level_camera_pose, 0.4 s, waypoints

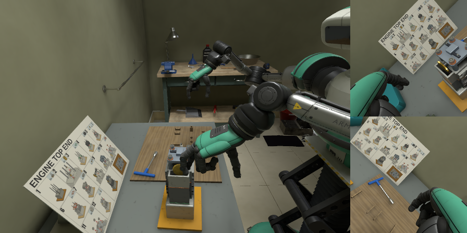R 89 325 854, 0 100 -1, -99 -1 -14, 44, tips 14 7 124, 15 88 126, 7 43 74, -10 40 66, -22 39 60. L 72 331 373, 1 100 0, 97 -1 -22, 96, tips 16 12 123, 23 -106 124, 6 -106 125, -10 -40 66, -21 -39 59. Base. Camera 646, -2 44 90, 100 4 0
R522581464500600499401499486044t500500500i500500500m500500500r500500500l500500500 L518583343501600500597499478096t500500500i500500500m500500500r500500500l500500500 B500500500

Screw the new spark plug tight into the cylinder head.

R523581465500600500401500487072t501481499i501518498 Lt500500501
